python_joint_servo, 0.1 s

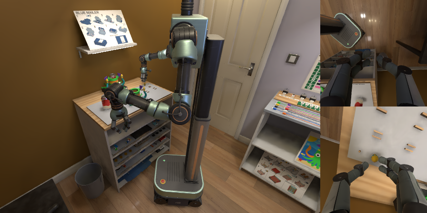R joints 5 45 61 47 -75 -93, 392 -594 935, 0 0 -100, 30 95 0, 22, tips 0 -20 146, 12 19 147, -12 19 147. L joints -6 29 116 33 -108 -124, 371 335 1045, -4 -2 -100, 74 67 -4, 13, tips 0 16 145, 12 -15 147, -12 -15 147. Torso joints 945. Base. Camera 126 990 1625, 5 -84 -54, -100 -7 1
right.servo_j([0.085, 0.792, 1.069, 0.821, -1.303, -1.627])
right.gripper.move(0.022)
right.move_thumb(0.000, -0.020, 0.146)
right.move_index(0.012, 0.019, 0.147)
right.move_middle(-0.012, 0.019, 0.147)
left.servo_j([-0.100, 0.513, 2.020, 0.568, -1.888, -2.172])
left.gripper.move(0.013)
left.move_thumb(0.000, 0.016, 0.145)
left.move_index(0.012, -0.015, 0.147)
left.move_middle(-0.012, -0.015, 0.147)
torso.move(0.945)
base.move(0.000, 0.000, 0.000)

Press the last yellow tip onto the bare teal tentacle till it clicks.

right.servo_j([0.110, 0.761, 1.013, 0.794, -1.278, -1.647])
right.gripper.move(0.030)
right.move_thumb(0.000, -0.024, 0.146)
right.move_index(0.012, 0.023, 0.147)
right.move_middle(-0.012, 0.023, 0.147)
left.move_middle(-0.012, -0.014, 0.147)
